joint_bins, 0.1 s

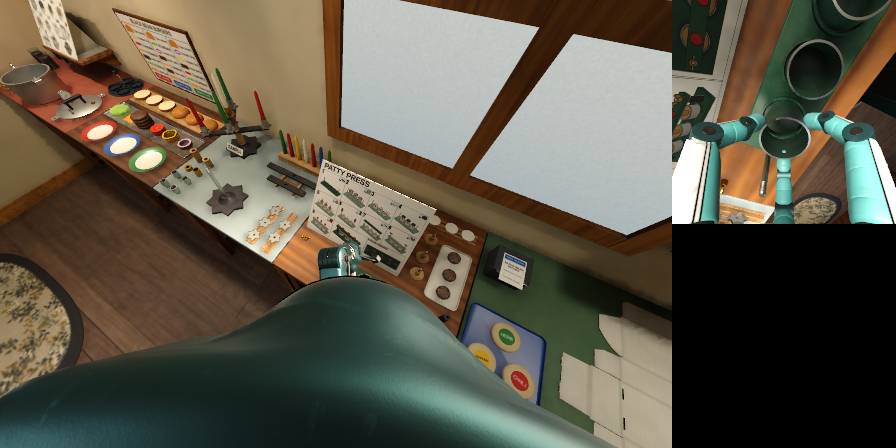R joints -14 -10 119 -25 -77 -141, 368 23 69, -1 0 -100, -89 45 1, 52, tips 0 -34 152, 30 17 152, -30 17 152. Torso joints 779. Base. Camera 97 11 838, 50 9 -86, 17 -99 0

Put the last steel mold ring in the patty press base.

128 127 125 128 131 130 65 128 128 128 128 128 128 128 128 128 128 128 128 128
